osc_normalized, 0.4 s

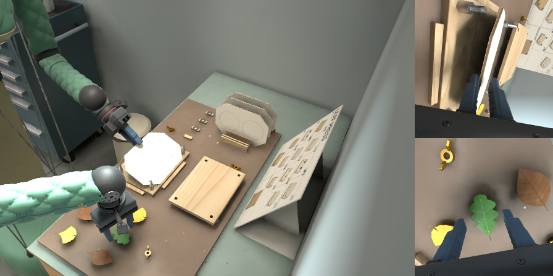R 737 -122 50, -1 0 -100, -32 -95 0, 56. L 588 147 96, 82 1 -58, 58 1 82, 16. Base. Camera 1178 -439 888, -35 64 -69, 86 51 3

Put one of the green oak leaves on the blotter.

[-0.002, -0.002, -0.059, -0.001, -0.007, -0.014, 0.27, -0.079, 0.000, -0.230, 0.000, 0.000, 0.000, 0.71, 0.000, 0.000, 0.000]
